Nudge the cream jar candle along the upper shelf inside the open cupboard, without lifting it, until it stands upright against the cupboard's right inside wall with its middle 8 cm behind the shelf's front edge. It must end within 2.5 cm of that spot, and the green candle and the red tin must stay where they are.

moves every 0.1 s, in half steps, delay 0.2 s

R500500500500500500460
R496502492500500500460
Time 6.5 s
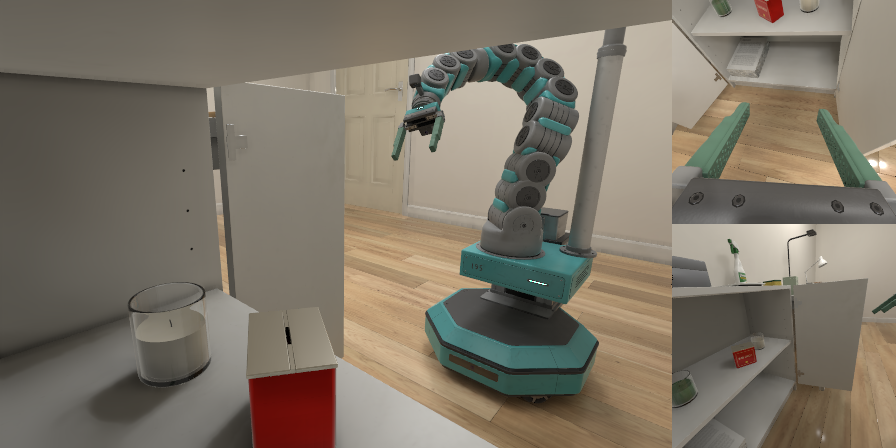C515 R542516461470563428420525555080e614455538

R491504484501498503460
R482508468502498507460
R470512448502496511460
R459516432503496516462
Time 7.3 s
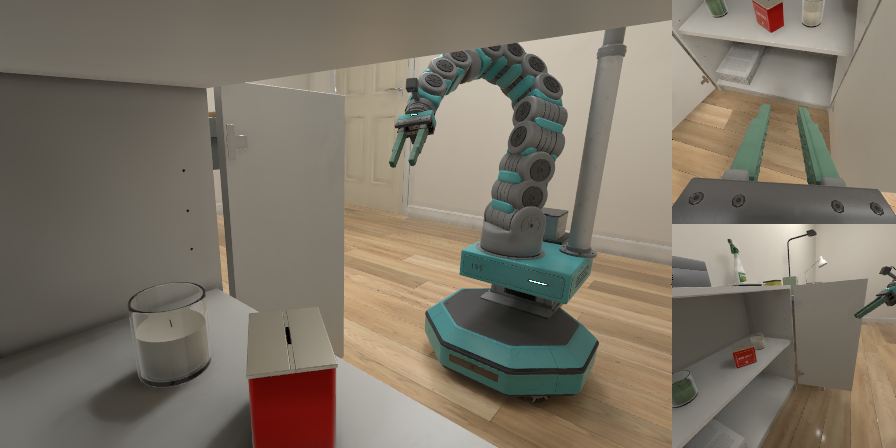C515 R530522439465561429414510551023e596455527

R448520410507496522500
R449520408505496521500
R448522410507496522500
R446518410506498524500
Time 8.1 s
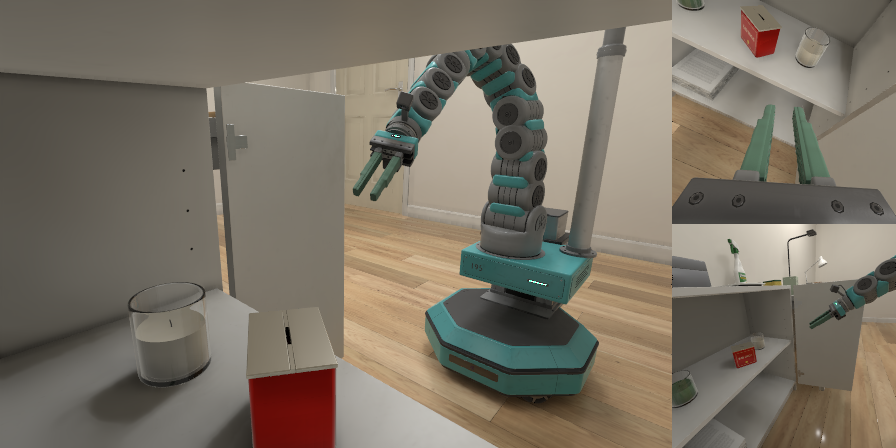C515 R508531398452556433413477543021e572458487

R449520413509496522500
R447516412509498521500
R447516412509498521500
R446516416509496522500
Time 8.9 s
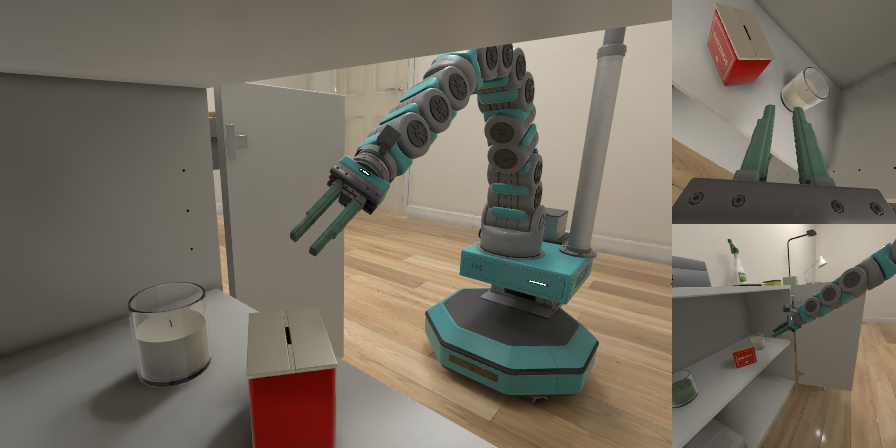C515 R485540360440550438422446531021e563473441

R443506447509498516500
R455502460506498513500
R470504476504498508500
R481496487e482518491
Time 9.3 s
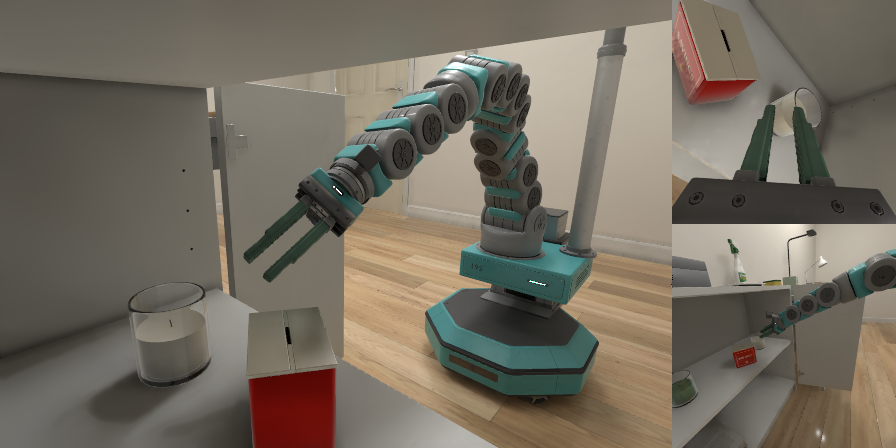C515 R474543347435548441428436526021e561485427

Re487500495
R500498500
hold
hold
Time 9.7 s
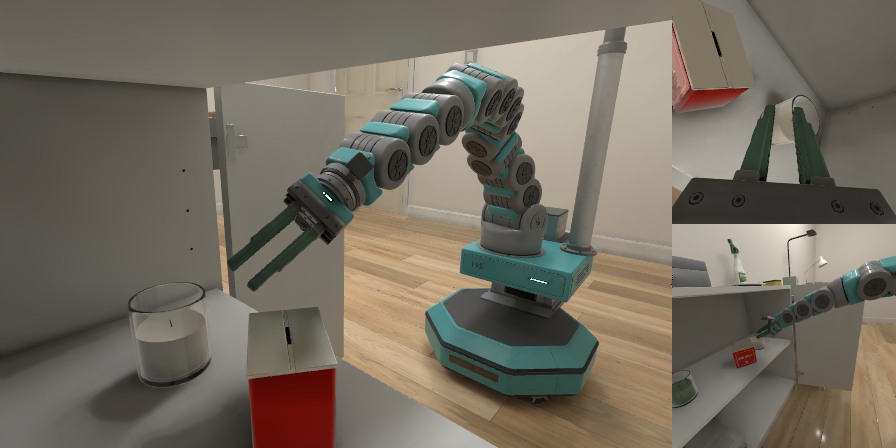C515 R472543346435548441429434526021e559487426

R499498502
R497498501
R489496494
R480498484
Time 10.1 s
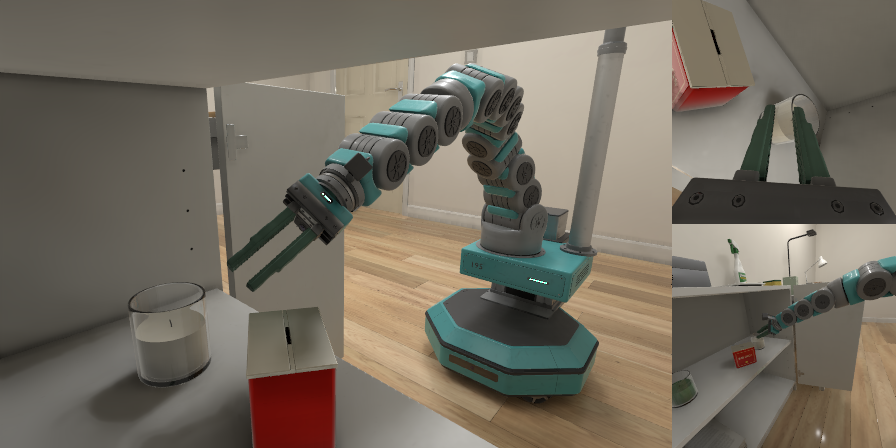C515 R471543346435547441429434526021e558487427

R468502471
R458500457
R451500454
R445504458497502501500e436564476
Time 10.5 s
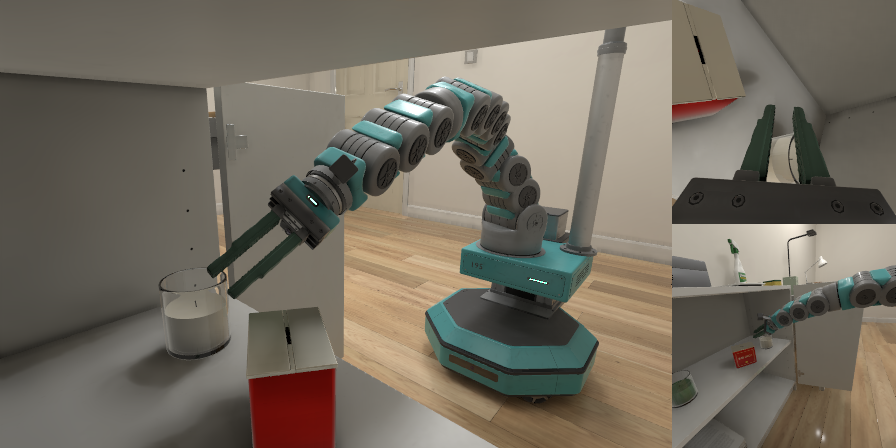C515 R465543338435548441429434525021e550496425

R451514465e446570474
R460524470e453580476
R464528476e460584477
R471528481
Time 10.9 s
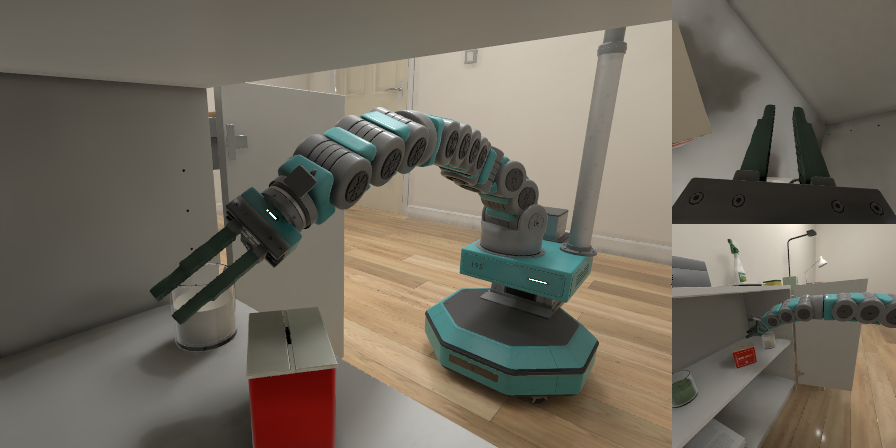C515 R454547330434548441429435526021e537511420

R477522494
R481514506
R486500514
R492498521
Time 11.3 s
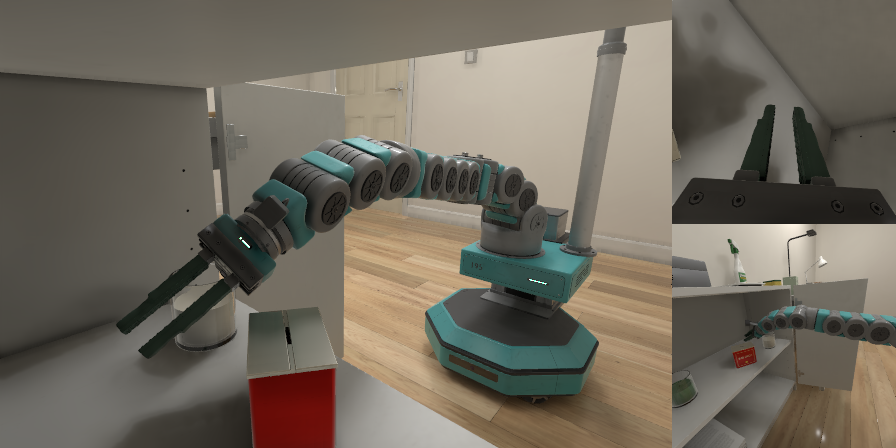C515 R449552328434547441429435526021e532522418

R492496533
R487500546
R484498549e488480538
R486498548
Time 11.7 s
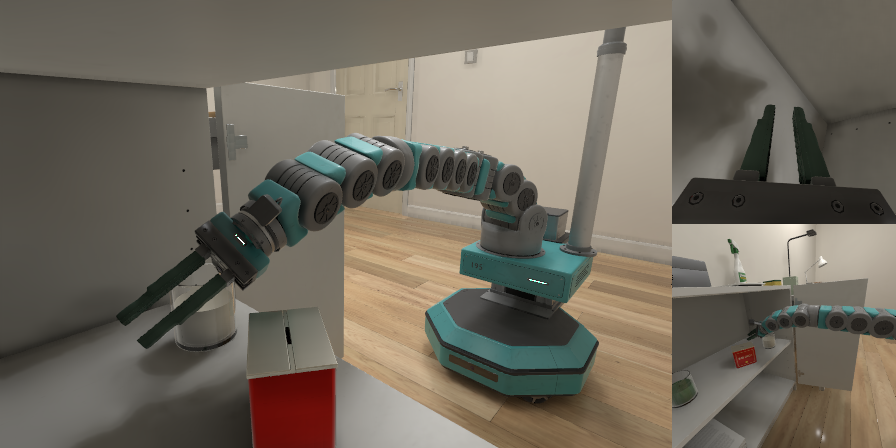C515 R446552335434546441430434527021e532516423

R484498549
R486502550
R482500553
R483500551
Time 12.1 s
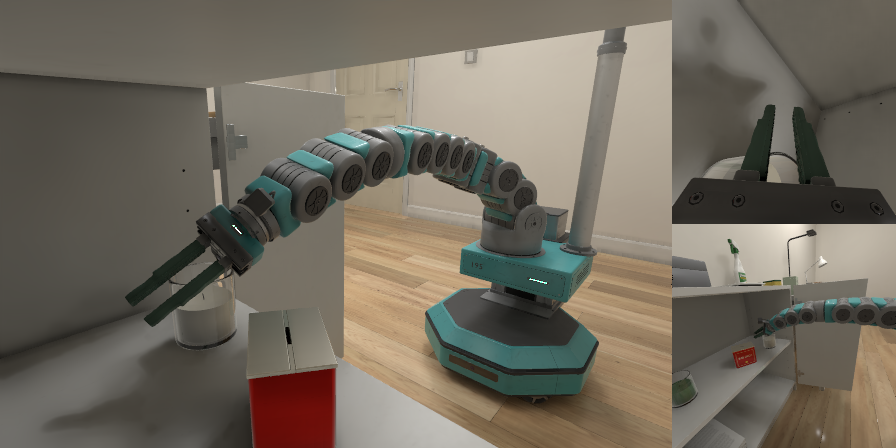C515 R443552345434547441430434527021e530511431

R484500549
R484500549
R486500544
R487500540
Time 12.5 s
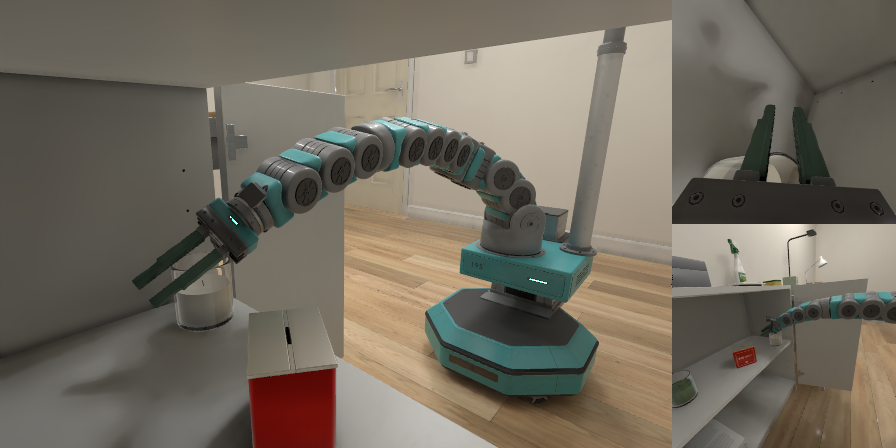C515 R439552356434547441430434527020e529509440

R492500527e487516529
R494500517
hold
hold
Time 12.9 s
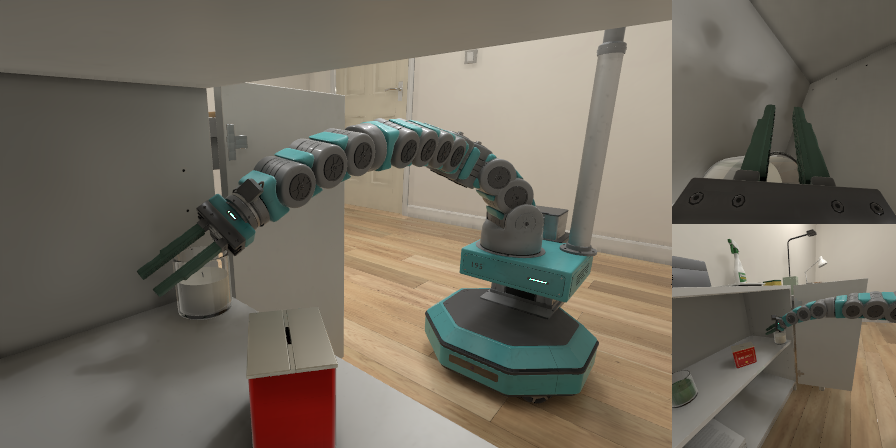C515 R437552362434547441429435527020e527510446

R500498500
R507492494
R519488488500500500480
R542484486503500499500
R559484490507500494500
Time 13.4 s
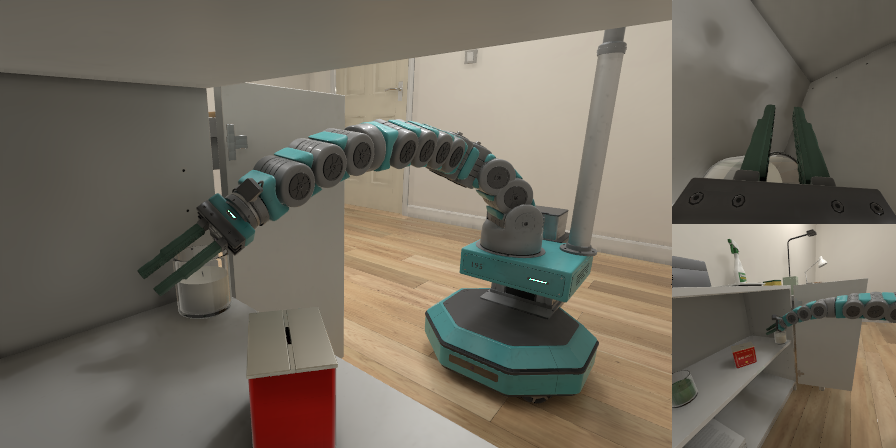C515 R438552362434548442429435527021e528509445

R573498505508502490500
R576512524509504488500
R571522539509504486500
R560528546511502487500e555484507
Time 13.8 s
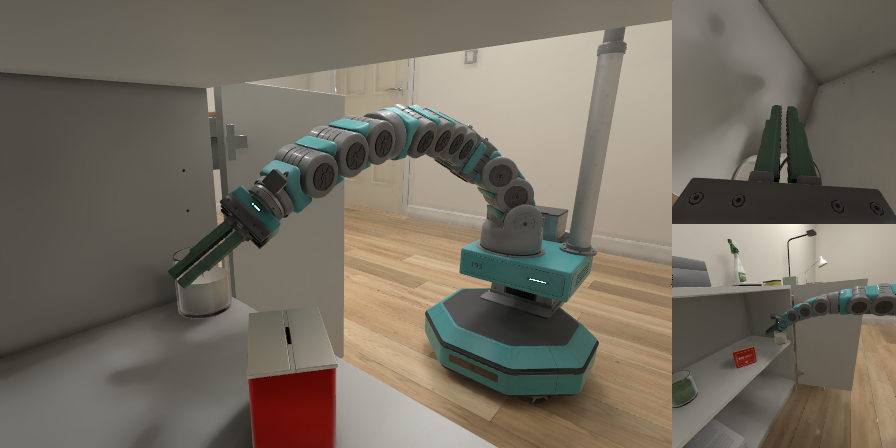C515 R451551362436553445426437525000e541501444

R547530547509500488500e555478495
R536526552508502490500e551476483
R529524549505502491500e548476479
R523520547e541484481
